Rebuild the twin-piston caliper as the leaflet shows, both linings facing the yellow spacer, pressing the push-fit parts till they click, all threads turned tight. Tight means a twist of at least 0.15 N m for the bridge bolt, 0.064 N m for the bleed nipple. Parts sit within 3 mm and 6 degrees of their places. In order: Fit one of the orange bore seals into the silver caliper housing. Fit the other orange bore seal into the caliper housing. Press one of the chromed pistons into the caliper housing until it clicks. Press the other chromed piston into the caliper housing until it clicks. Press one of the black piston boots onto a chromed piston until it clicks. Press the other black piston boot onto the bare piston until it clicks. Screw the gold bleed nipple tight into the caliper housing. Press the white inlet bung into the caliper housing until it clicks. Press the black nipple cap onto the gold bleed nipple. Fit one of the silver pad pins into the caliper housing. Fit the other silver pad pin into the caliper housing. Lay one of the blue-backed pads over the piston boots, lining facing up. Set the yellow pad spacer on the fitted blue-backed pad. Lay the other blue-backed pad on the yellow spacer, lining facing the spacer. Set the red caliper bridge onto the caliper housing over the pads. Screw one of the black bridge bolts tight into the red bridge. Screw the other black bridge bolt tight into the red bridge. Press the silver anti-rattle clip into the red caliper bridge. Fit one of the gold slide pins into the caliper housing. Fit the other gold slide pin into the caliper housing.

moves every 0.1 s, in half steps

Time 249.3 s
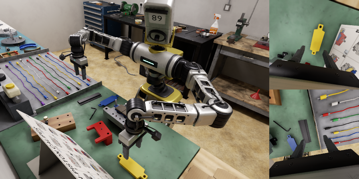C534 R427634472500600500427500568062e427591543 L507649354500600500435500424062e578599363

L505578472500498500500
L501564489e498520501
L499536498e500504500
L500512500
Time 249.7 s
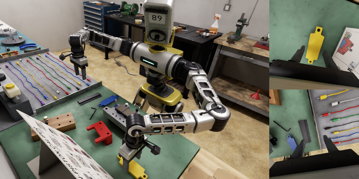C534 R427634472500600501427500568062e427591543 L507661351500600500435500424062e578603363

hold
hold
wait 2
L500510500
L498522501
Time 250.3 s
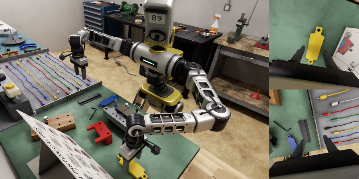C534 R427634472500600500427500568062e427591543 L507661351500600500435500424062e578603363

L498524501
L500520500
L500516500
L500514500
